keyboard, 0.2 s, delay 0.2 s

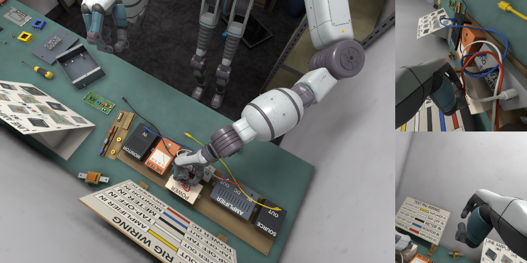R -211 416 362, 4 73 -68, -36 -63 -69, 5, tips 24 40 133, 26 77 135, 9 54 93. L -32 751 51, -16 65 -74, 95 -11 -30, 0, tips 24 -44 133, 27 -69 136, 9 -56 78. Base. Camera 1650, 2 94 33, 100 -3 0

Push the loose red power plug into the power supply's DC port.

L> f1 k4 j4
